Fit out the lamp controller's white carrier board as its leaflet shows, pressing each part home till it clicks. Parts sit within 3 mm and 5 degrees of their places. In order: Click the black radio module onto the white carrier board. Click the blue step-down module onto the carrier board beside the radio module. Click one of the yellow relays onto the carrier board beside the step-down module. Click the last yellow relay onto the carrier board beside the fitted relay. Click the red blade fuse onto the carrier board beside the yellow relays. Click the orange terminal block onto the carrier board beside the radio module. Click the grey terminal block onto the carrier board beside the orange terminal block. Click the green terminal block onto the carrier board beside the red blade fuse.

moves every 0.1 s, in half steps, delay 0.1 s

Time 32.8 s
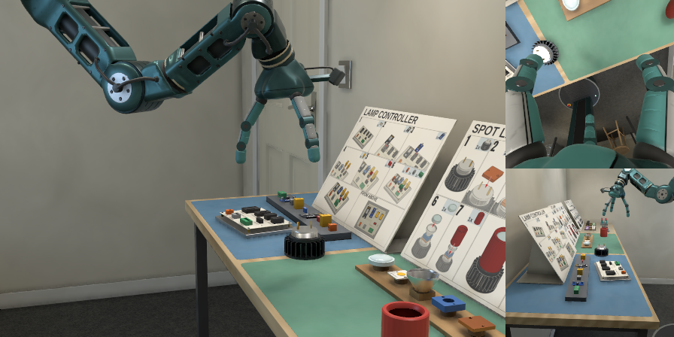C510 R513540508508599494442500419147t500416653i573542653m427542653e446512523

hold
B502500495
B509500484
B518499468
R504502498 B526499452
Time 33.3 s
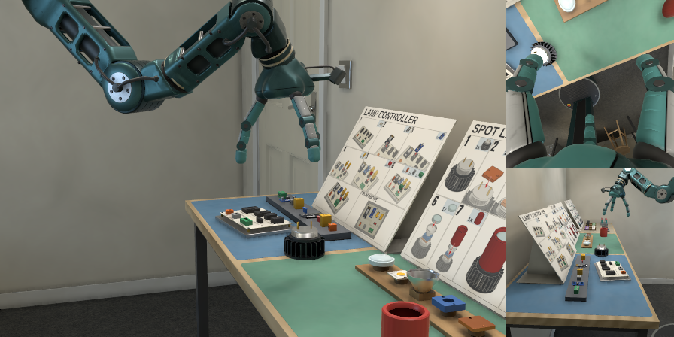C510 R514539504509599494439500421147t500416653i573542653m427542653e447512522

B532498441
B537498433
B539498429
R499500497 B539498430
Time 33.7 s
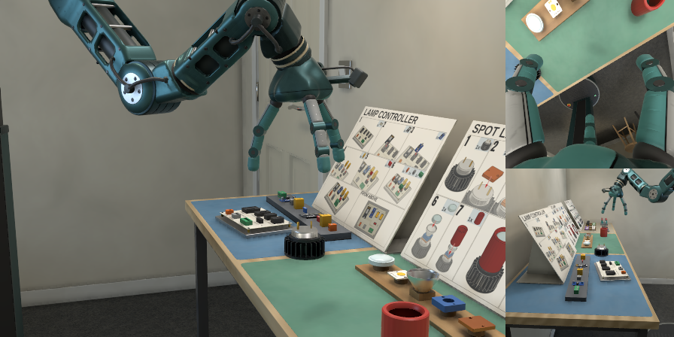C510 R519540481507599492426500433147t500416653i573542653m427542653e454512512

B536498435
B531498443
B524499455
R496498502 B517499470
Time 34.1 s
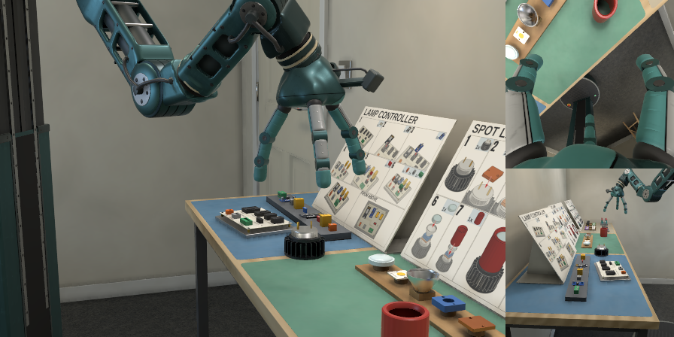C510 R519540457505599491415500448147t500416653i573542653m427542653e462512499

B508500486
R499498506 B507500495
B517500494
B533499488
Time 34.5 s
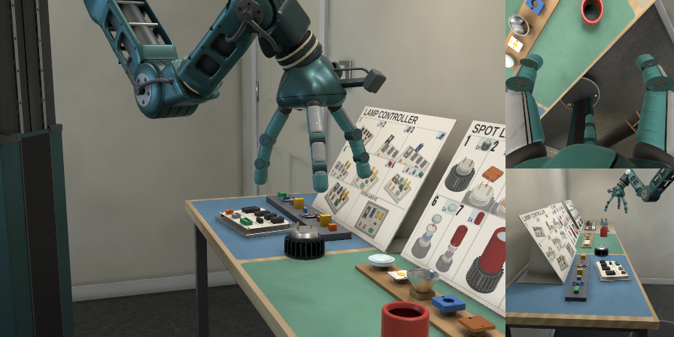C510 R519539452505599491413500451147t500416653i573542653m427542653e464512495

B546499482
B555499480
R510506494 B560499478
B561498476
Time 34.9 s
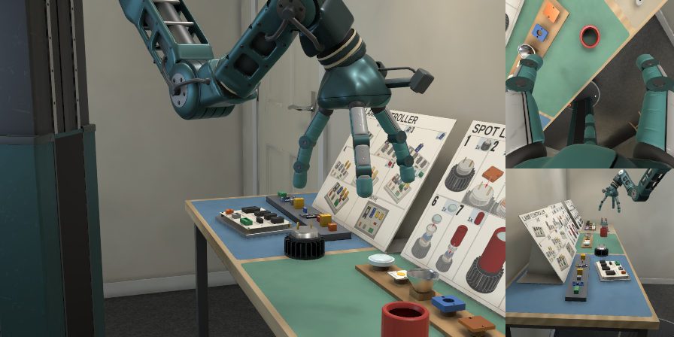C510 R534540443504599491410500456147t500416653i573542653m427542653e479512490

B557498477
B549499481
R496498502 B539499487
B525499491
